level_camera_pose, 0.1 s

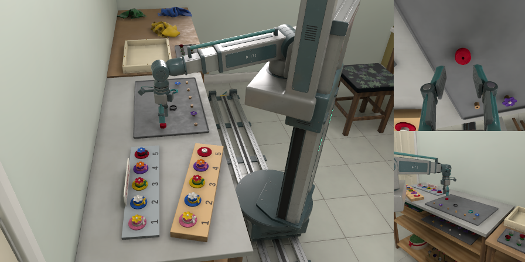R -152 877 1294, 0 100 -1, 17 1 99, 42. Base. Camera 944, 0 59 80, 100 0 0
R462719573500600499517501599042 B500500500

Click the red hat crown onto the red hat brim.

R460720575500600500517500599042
